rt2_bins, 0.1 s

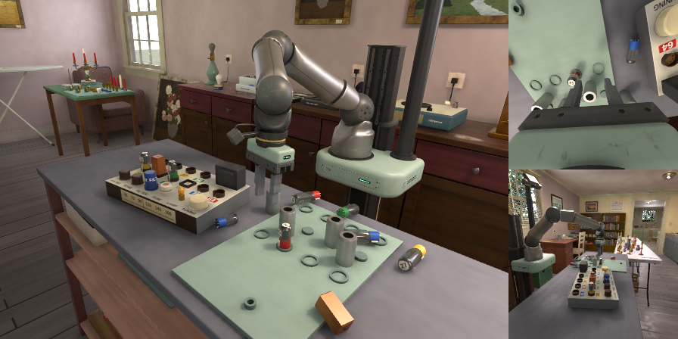R 613 105 126, 4 -1 -100, -17 -99 0, 41. Base. Camera 1118 555 460, -67 -65 -37, -70 71 2

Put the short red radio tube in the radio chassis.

0 127 140 122 129 130 129 159 128 128 128
